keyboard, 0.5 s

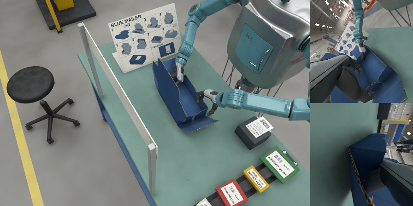R 77 1104 870, -75 60 -28, 37 3 -93, 0, tips 15 39 124, 22 51 125, 5 53 125. L 237 965 634, -24 97 -6, 45 5 -89, 65, tips 15 -7 124, 21 -87 125, 4 -87 125. Base. Camera 1135, 0 83 56, 100 0 0

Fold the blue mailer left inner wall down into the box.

L> d28 f44 s108 i12 e6 j10
